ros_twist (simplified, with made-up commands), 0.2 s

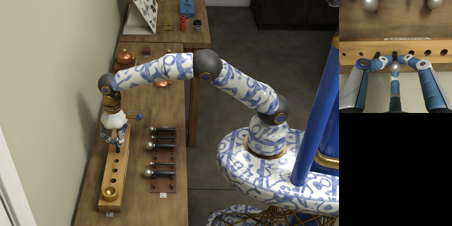R 588 161 93, -4 2 -100, 28 96 1, 13, tips 0 -16 145, 11 6 146, -13 7 145. Base. Camera 149 1090 1060, 19 -75 -63, -97 -26 1

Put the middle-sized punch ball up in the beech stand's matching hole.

twist: {linear: {x: 0.000, y: 0.000, z: 0.000}, angular: {x: 0.00, y: 0.00, z: 0.00}}
gripper: {position: 0.027}
thumb: {thumb_x: 0.000, thumb_y: -0.024, thumb_z: 0.003}
index: {index_x: 0.033, index_y: 0.023, index_z: 0.000}
middle: {middle_x: -0.024, middle_y: 0.018, middle_z: 0.002}
cmd_vel: {linear: {x: 0.000, y: 0.000}, angular: {z: 0.00}}
